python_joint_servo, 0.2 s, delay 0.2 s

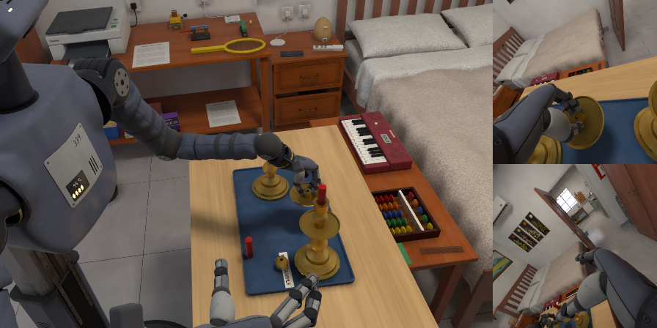R joints 28 36 11 115 -94 71 -118, 521 -209 556, 6 98 -19, 100 -6 -2, 96, tips 15 -12 123, 21 106 124, 4 106 125, -13 107 122, -28 104 102. L joints 5 28 -3 100 4 -74 56, 524 394 132, 10 -10 -99, -71 -70 0, 14, tips 15 -31 124, 24 -60 125, 6 -60 125, -10 -42 56, -22 -42 51. Torso joints 862. Camera 592 -514 1005, -20 74 -64, 98 21 -6
right.servo_j([0.491, 0.622, 0.185, 2.013, -1.648, 1.236, -2.061])
right.gripper.move(0.096)
right.move_thumb(0.015, -0.012, 0.123)
right.move_index(0.021, 0.106, 0.124)
right.move_middle(0.004, 0.106, 0.125)
right.move_ring(-0.013, 0.107, 0.122)
right.move_little(-0.028, 0.104, 0.102)
left.servo_j([0.083, 0.493, -0.050, 1.750, 0.066, -1.290, 0.975])
left.gripper.move(0.014)
left.move_thumb(0.015, -0.031, 0.124)
left.move_index(0.024, -0.060, 0.125)
left.move_middle(0.006, -0.060, 0.125)
left.move_ring(-0.010, -0.042, 0.056)
left.move_little(-0.022, -0.042, 0.051)
torso.move(0.862)

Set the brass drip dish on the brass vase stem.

right.servo_j([0.489, 0.623, 0.187, 2.015, -1.648, 1.236, -2.060])
left.servo_j([0.044, 0.560, 0.103, 1.982, 0.116, -1.572, 1.022])
left.gripper.move(0.000)
left.move_thumb(0.017, -0.051, 0.117)
left.move_index(0.022, -0.049, 0.121)
left.move_middle(0.006, -0.051, 0.120)
left.move_ring(-0.011, -0.043, 0.055)
